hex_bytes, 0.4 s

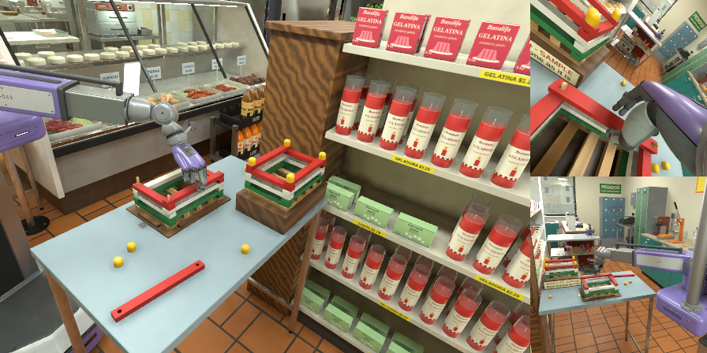R -169 540 843, 0 100 1, 78 0 -63, 33, tips 14 22 122, 24 70 123, 6 70 123, -8 28 68, -17 31 60. Base. Camera 656, 5 50 86, 100 -9 0

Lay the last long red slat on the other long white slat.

53C9DC694800800800A4080080F8008008008008008008007F882085E7FD810836800800800
